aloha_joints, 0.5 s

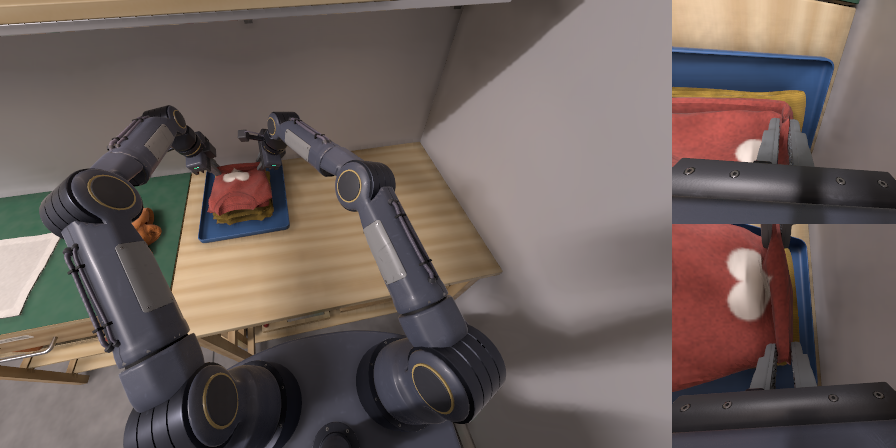R joints -20 79 12 27 -12 52 -79, 723 142 884, 34 48 -81, 90 7 42, 16. L joints 11 57 11 43 -21 63 90, 713 281 887, 29 -15 -95, 96 8 28, 10. Torso joints 447. Base. Head -9 54. Camera 46 -9 1451, 57 -9 -82, -15 -99 0
[0.192, 0.992, 0.200, 0.755, -0.361, 1.105, 1.579, 0.09, -0.350, 1.379, 0.213, 0.465, -0.204, 0.913, -1.375, 0.14, 0.447, 0.000, 0.000, 0.000, -0.149, 0.950]

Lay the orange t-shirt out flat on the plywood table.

[0.194, 0.995, 0.204, 0.745, -0.358, 1.097, 1.573, 0.26, -0.348, 1.382, 0.214, 0.460, -0.205, 0.897, -1.384, 0.26, 0.447, 0.000, 0.000, 0.000, -0.152, 0.948]
